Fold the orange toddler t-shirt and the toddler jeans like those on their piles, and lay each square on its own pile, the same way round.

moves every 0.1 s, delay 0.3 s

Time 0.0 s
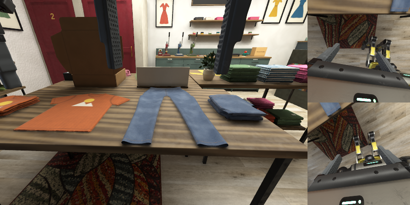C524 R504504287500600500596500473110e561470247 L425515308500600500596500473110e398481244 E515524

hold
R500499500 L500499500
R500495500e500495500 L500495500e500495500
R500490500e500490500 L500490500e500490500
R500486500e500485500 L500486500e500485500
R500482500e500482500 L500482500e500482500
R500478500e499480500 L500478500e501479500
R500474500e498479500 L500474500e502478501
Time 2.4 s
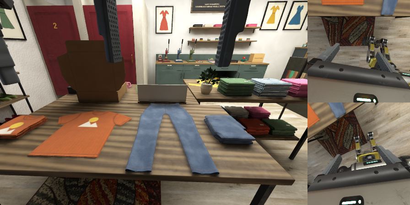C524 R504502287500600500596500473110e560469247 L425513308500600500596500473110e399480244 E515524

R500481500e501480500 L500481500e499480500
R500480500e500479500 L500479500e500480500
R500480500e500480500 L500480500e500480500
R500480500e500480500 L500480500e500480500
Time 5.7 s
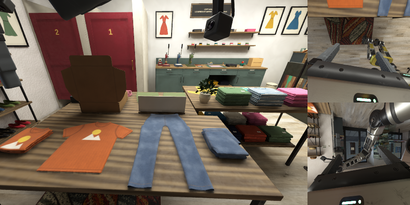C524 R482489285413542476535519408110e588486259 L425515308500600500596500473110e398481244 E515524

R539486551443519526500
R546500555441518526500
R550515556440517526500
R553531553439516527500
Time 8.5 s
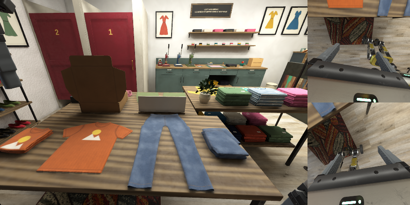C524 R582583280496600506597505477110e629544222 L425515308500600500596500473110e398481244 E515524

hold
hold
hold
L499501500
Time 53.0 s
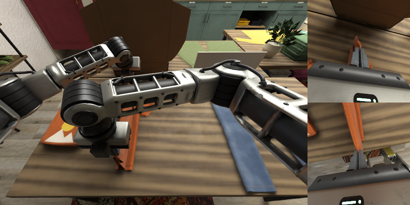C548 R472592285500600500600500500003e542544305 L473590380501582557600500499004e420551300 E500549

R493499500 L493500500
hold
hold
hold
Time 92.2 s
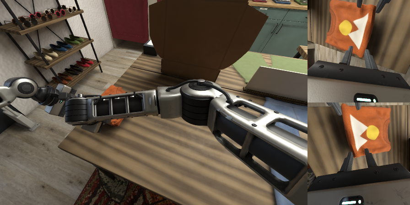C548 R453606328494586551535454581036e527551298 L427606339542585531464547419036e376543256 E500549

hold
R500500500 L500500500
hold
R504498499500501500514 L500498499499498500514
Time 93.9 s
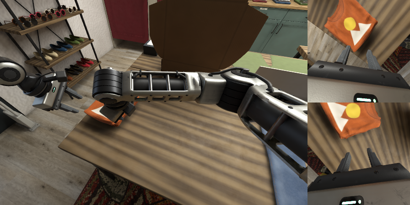C548 R477592323497592539559470575050e551549305 L427593331529591528503529404050e375538254 E500549

R534490493496510502500e530489500 L501490489494483500500
R534491492495510502500e532486499 L502491489494483500500
R534492492495510502500e534484497 L502492489494483500500
R535493492495511502500e533485495 L502493489494483500500
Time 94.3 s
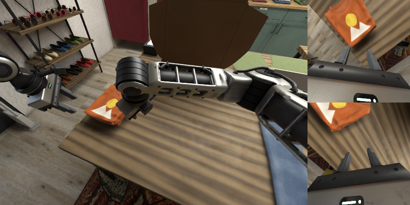C548 R489588320497594534569477568050e564548305 L427588328524593527523521405050e374536252 E500549

R535493492495511501500e533487493 L502492489495483500500
R536492492495510501500e533486490 L502493488495483500500
R536492492496510501500e532487488 L502493488495482500500
R535493491496510501500 L503493488495482500500
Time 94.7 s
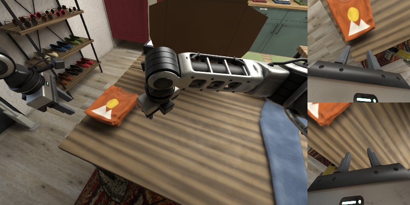C548 R506584316499596527581485557050e578542304 L428584322517596524550513414050e374535253 E500549

R534494491495510501500 L503493489494483501500
R535494492495510501500 L503494489494484501500
R535495492495510501500 L503494489495484500500
R534495492495510501500 L503494488495484500500
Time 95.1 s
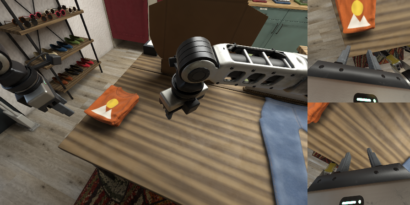C548 R522581312501598521589490544050e593537298 L429580317511597521571507430050e374534253 E500549

R533495492496510501500 L503495488495484501500
R532496492496509500500 L504496489495484501500
R531496492496509500500 L503496490496485500500
R530496492496509501500 L503497490496486500500e500496502
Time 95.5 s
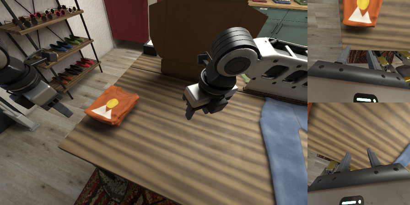C548 R537578309501599514595495531050e606537289 L430578312506599515586503449050e375534256 E500549

R529497492496508501500 L503498489496486500500
R528498493496508501500 L504498490496487501500
R527499494497508501500 L503498491496487501500
R525499494497507501500 L503498492496488500500
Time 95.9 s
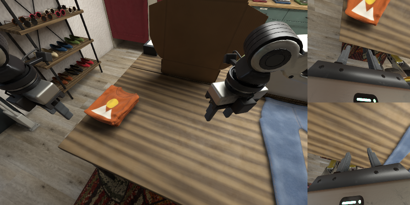C548 R549576306501600508598497519050e617535277 L431576308503599510594501467050e375534257 E500549

R523499494497506500500 L503499492496489500500
R522499494497506500500 L503500492497490500500
R516499496498505500500 L502500494498493500500
R508500498
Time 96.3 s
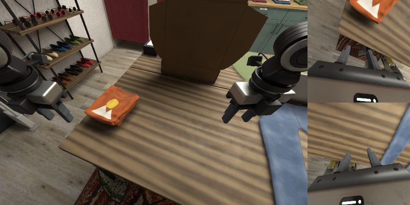C548 R561576303500600503600500507050e624533265 L433576304500600504599500487050e376534259 E500549

L500500500499499500500
hold
hold
B500500499
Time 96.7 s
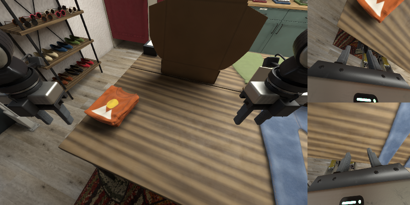C548 R569576300500600500600500500050e627532259 L434576301500600500600500499050e376535260 E500549

B499500495
B499500489
B499500483
B498500477
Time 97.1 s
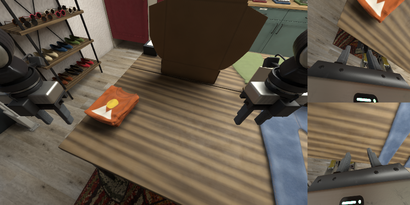C548 R569576300500600500600500500050e627532259 L434576301500600500600500500050e376535260 E500549

R500500500 B497500472
B497500467
B496500462
R500500500 L501500501 B496500456
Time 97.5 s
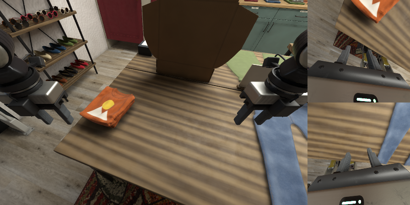C548 R569576300500600500600500500050e627532259 L434576301500600500600500500050e376535260 E500549

B495500451
B495500446
B494501442
R501500500 B494501438
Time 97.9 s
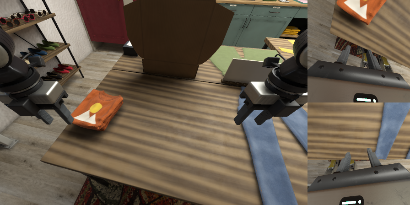C548 R569576300500600500600500500050e627532259 L434576301500600500600500500050e376535260 E500549

B494500435
B494500431
B493501427
R500500499 L500500500 B493501424
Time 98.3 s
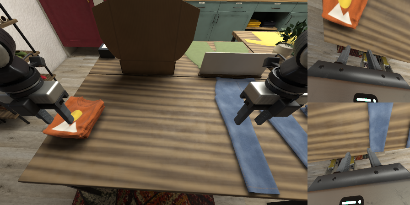C548 R569576300500600500600500500050e627532259 L434576301500600500600500500050e376535260 E500549

B492500422
B492500420
B492501418
B492501416
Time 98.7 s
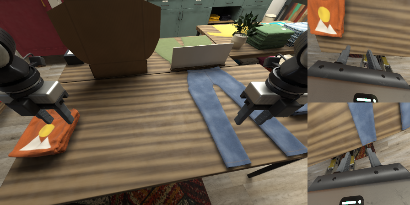C548 R569576300500600500600500500050e627532258 L434576301500600500600500500050e376535260 E500549

B492501415
B492501414
B492500414
L500500500 B492500414
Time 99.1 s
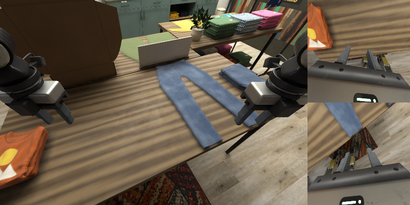C548 R569576300500600500600500500050e627532258 L434576301500600500600500500050e377535260 E500549

B492501415
B492501416
B492501417
B492500418
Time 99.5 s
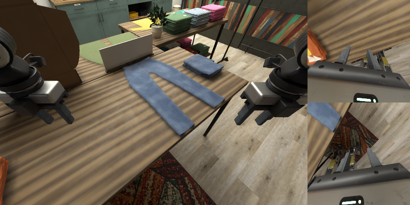C548 R569576300500600500600500500050e627532258 L434576301500600500600500500050e376535260 E500549

B493500421
B493501423
B493501426
B493500428
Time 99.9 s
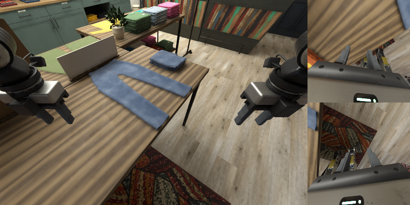C548 R569576300500600500600500500050e627532258 L434576301500600500600500500050e376535261 E500549

B493500432
L500500500 B494500436
B494501440
B495501444
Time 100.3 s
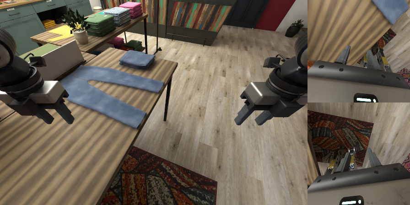C548 R569576300500600500600500500050e628532255 L434576301500600500600500500050e378535264 E500549

B495500448
B496500453
B496500458
R499500501 B497500464
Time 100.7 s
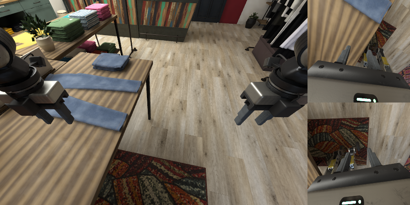C548 R569576300500600500600500500050e627532258 L434576301500600500600500500050e376535260 E500549

L499500499 B497500469
B497500474
B498500480
B499500486
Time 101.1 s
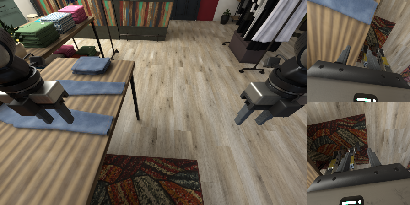C548 R569576300500600500600500500050e627532259 L434576301500600500600500500050e376535260 E500549

R499500501 B499500491
B500500497
B504500500
B512500500
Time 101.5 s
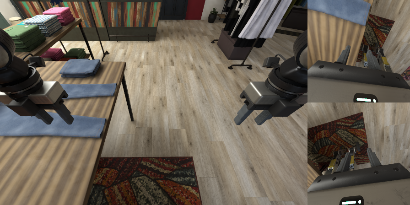C548 R569576300500600500600500500050e627532259 L434576301500600500600500500050e376535260 E500549

B520500500
B527500500
B534500500
R500500500 B541500500
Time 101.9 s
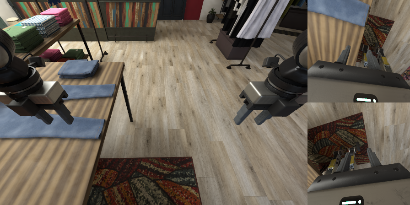C548 R569576301500600500600500500050e627532260 L434576301500600500600500500050e376535261 E500549

B548500500
B553500500
B558500500
B562500500
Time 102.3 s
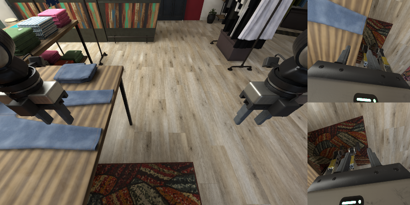C548 R569576301500600500600500500050e627532259 L434576301500600500600500500050e376535260 E500549

B566500499
B568500499
B570500500
B571500500
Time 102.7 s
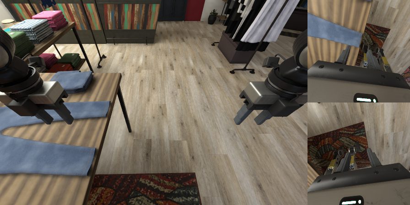C548 R569576301500600500600500500050e627532259 L434576301500600500600500500050e376535260 E500549

B571500500
B570500500
B569500500
B567500500
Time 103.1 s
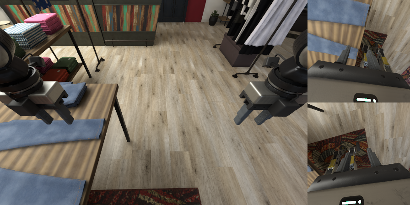C548 R569576301500600500600500500050e627532259 L434576301500600500600500500050e376535260 E500549

B563500500
B559500500
B554500500
B549500500
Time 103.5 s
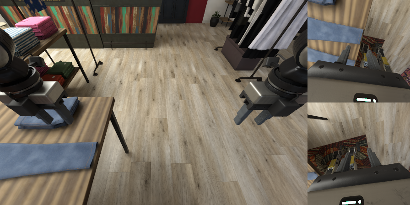C548 R569576301500600500600500500050e627532259 L434576301500600500600500500050e376535260 E500549

B543500500
B536500500
B529500500
B521500500
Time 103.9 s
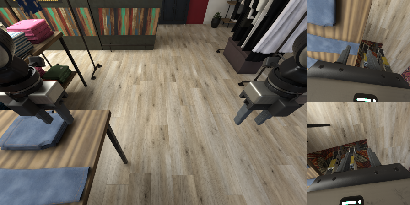C548 R569576300500600500600500500050e627532259 L434576301500600500600500500050e376535260 E500549

B514500500
hold
B501500502
B500500508
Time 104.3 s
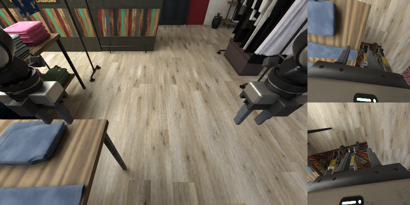C548 R569576300500600499600500500050e627532259 L434576301500600499600500500050e376535260 E500549

B502500515
B503500522
L499500500 B503500528
B503500535
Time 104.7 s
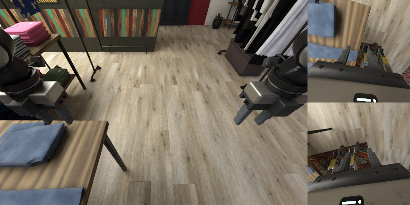C548 R569576301500600500600500500050e627532259 L434576301500600500600500500050e376535260 E500549

R499500500 B503500541
B504500547
B505500553
B505500558
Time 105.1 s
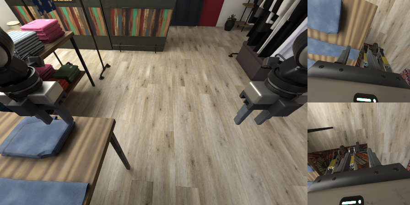C548 R569576301500600500600500500050e627532259 L434576301500600500600500500050e376535260 E500549

L499500500 B506501563
B506501567
B506500571
B506500575
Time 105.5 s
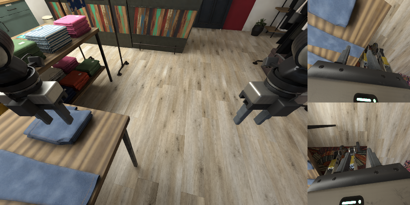C548 R569576301500600500600500500050e627532259 L434576301500600500600500500050e376535260 E500549

R500500500 L500500499 B507500578
B507501580
B507501582
B507501583
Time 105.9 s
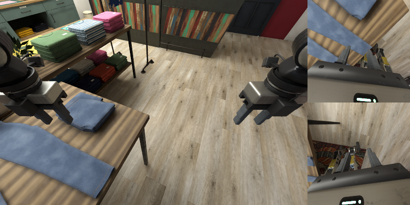C548 R569576301500600500600500500050e627532259 L433576301500600500600500500050e376535260 E500549

B507500584
B507500585
B507501585
B507501583
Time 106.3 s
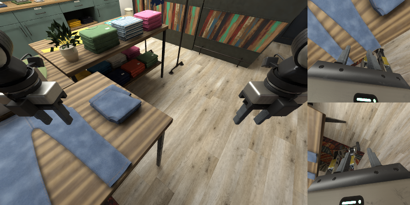C548 R569576301500600500600500500050e627532259 L433576301500600500600500500050e376534259 E500549

B507500582
B507500580
B507501578
B507501574
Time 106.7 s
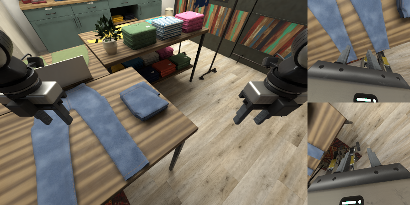C548 R569576301500600499600500500050e627532259 L433576301500600500600500500050e376534259 E500549

B506500571
B506500567
B505500563
B505500558
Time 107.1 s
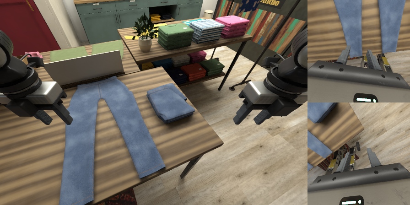C548 R569576301500600499600500500050e627532259 L433576301500600500600500500050e376534259 E500549

B505500553
L501500500 B504500547
B503501541
B503501534
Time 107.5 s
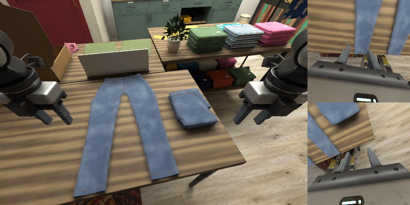C548 R569576301500600499600500500050e627532259 L433576301500600500600500500050e376534259 E500549

R500499499 L500500500 B503500528
R501500500 B502499522
B501500515
R501500499 L501500500 B501500508
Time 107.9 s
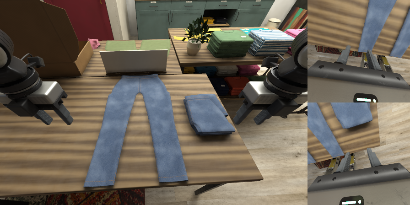C548 R569576301500600500600500500050e627532260 L434576301500600500600500500050e376535260 E500549

hold
hold
hold
hold
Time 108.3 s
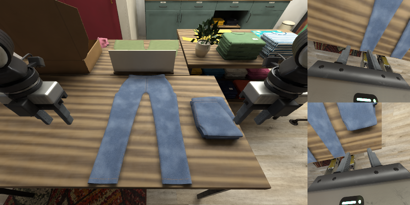C548 R569576301500600500600500500050e627532259 L434576301500600500600500500050e376535260 E500549

hold
hold
hold
B504500510
B510500527
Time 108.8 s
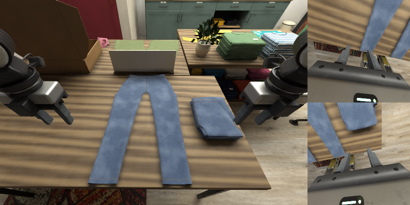C548 R569576300500600500600500500050e627532259 L434576301500600500600500500050e376535260 E500549

B516501542
R499500502 L499501501 B518501548
R499500501 B516501543
B510500527
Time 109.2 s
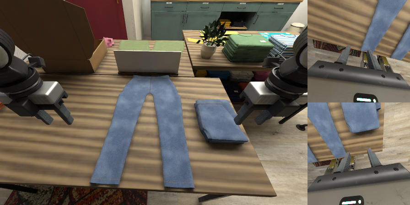C548 R569576301500600500600500500050e627532256 L434576301500600500600500500050e377535261 E500549

hold
R501500498
hold
hold
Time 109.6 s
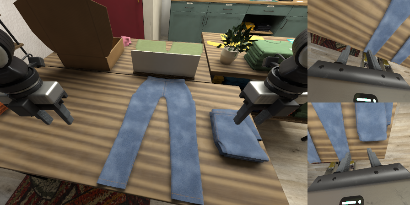C548 R569576301500600499600500500050e627532258 L434576301500600500600500500050e376535260 E500549

L500500501
hold
hold
hold
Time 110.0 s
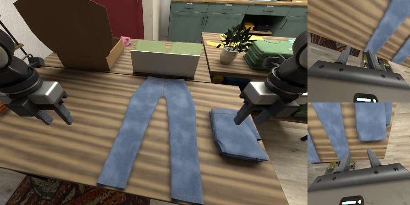C548 R569576300500600500600500500050e627532259 L434576301500600500600500500050e376535260 E500549

hold
Le499494499
Le499488499
Le498488498
Le499489499
Le498488499
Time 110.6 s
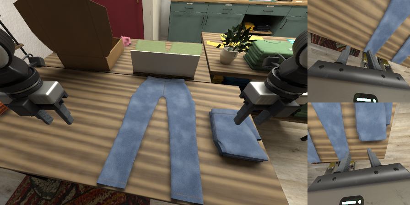C548 R569576300500600500600500500050e627532259 L434576301500600500600500500050e376534260 E500549

Le499489499
Re501498500 Le500489499
R498501499500500500495 L501501502500500500495
R489503498499501500500 L503502509501500500500
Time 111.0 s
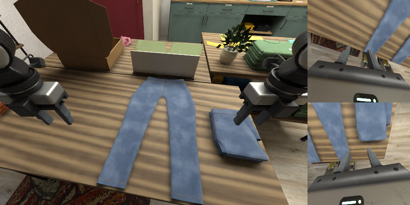C548 R569576300500600500600500500050e627532259 L434576301500600500600500500050e376529259 E500549

R480504496498501500495 L506505516503501500495
R473507494498501500495 L507508522504501500500
R469508493498501500495 L509508525504502499500
R466509493498501501500 L510509528505502499500
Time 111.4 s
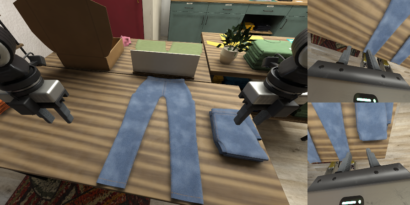C548 R567576300500600499600500499045e626531261 L434576303500600500600500500045e376525261 E500549

R463510492497502501500 L511510531506501500500
R460511491497502500500 L512511533506502500500
R459512492497502500500 L513512534506502499497e512501520
R457513491496502501500e467517531 L513513535507502499500
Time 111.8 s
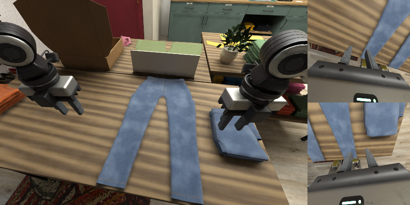C548 R554579297500600496600500498038e620535272 L438579313501600506600499497039e379527268 E500549

R456513490496502501500 L514513536508502499500
R455513491496502501500 L515514537508502499500
R455514492496503501500 L515514538508503499500
R455515491496503501500 L515515537508503499500
